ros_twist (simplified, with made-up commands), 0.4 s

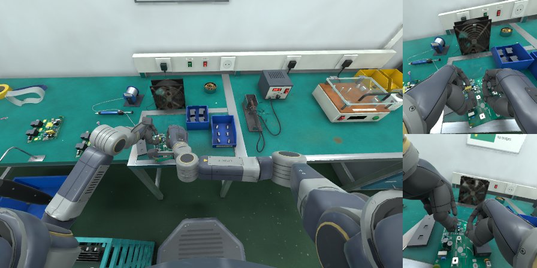R 487 126 56, 41 47 -78, 91 -14 39, 0, tips 17 40 107, 19 50 108, 7 44 65, -10 43 57, -22 41 52. L 477 162 69, 8 -44 -90, -96 -26 4, 6, tips 18 -32 106, 18 -62 108, 7 -43 74, -10 -40 66, -22 -39 59. Base. Head -2 54. Camera 106 -2 606, 58 -2 -81, -4 -100 0

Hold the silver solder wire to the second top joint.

right_twist: {linear: {x: 0.000, y: 0.000, z: 0.000}, angular: {x: 0.00, y: 0.00, z: 0.00}}
right_gripper: {position: 0.000}
right_thumb: {thumb_x: 0.000, thumb_y: 0.000, thumb_z: 0.000}
right_index: {index_x: 0.000, index_y: 0.000, index_z: 0.000}
right_middle: {middle_x: 0.000, middle_y: 0.000, middle_z: 0.000}
right_ring: {ring_x: 0.000, ring_y: 0.000, ring_z: 0.000}
right_little: {little_x: 0.000, little_y: 0.000, little_z: 0.000}
left_twist: {linear: {x: 0.001, y: -0.003, z: -0.009}, angular: {x: 0.00, y: 0.00, z: 0.00}}
left_gripper: {position: 0.005}
left_thumb: {thumb_x: 0.000, thumb_y: -0.005, thumb_z: 0.000}
left_index: {index_x: 0.001, index_y: 0.005, index_z: 0.000}
left_middle: {middle_x: 0.000, middle_y: 0.000, middle_z: 0.000}
left_ring: {ring_x: 0.000, ring_y: 0.000, ring_z: 0.000}
left_little: {little_x: 0.000, little_y: 0.000, little_z: 0.000}
cmd_vel: {linear: {x: 0.000, y: 0.000}, angular: {z: 0.000}}
head: {pan: 0.00, tilt: 0.00}
